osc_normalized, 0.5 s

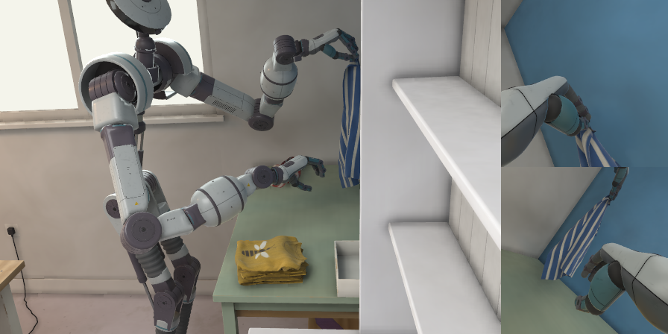R 630 60 959, 52 48 -70, 52 48 71, 46, tips 21 25 153, 30 91 154, 6 91 154. L 761 246 1385, 77 25 -58, -55 -19 -81, 0, tips 18 -49 153, 29 -63 155, 6 -65 154. Base. Camera 907 -1690 1685, -26 90 -35, 96 26 -7

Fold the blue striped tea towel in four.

[0.000, 0.000, 0.000, 0.000, 0.000, 0.000, 0.23, 0.000, 0.000, 0.000, 0.000, 0.000, 0.000, 0.000, 0.000, 0.000, 0.000, 0.000, 0.000, 0.000, 0.000, 0.000, 1.00, 0.000, 0.000, 0.000, 0.000, 0.000, 0.000, 0.000, 0.000, 0.000, 0.000, 0.000, 0.000]
